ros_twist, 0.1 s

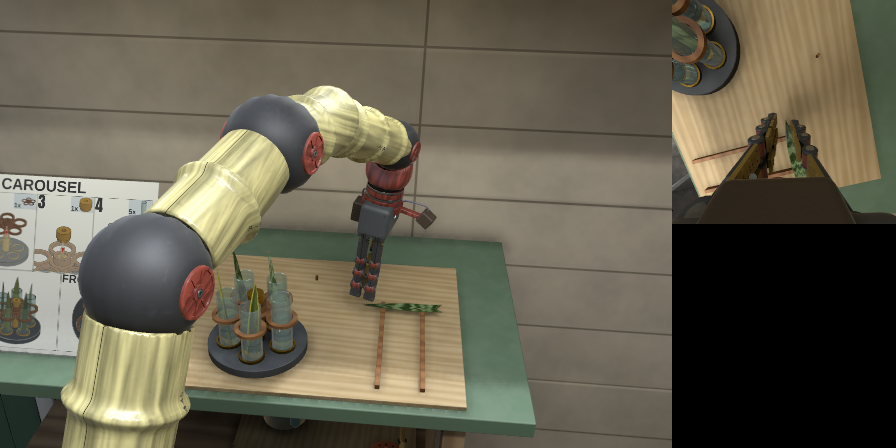R 574 -446 927, 6 12 -99, 81 -59 -3, 21. Camera -454 -66 1665, 83 -26 -49, -29 -96 1

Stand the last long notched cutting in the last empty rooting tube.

twist: {linear: {x: 0.007, y: -0.022, z: -0.030}, angular: {x: -0.27, y: 0.15, z: 0.03}}
gripper: {position: 0.021}
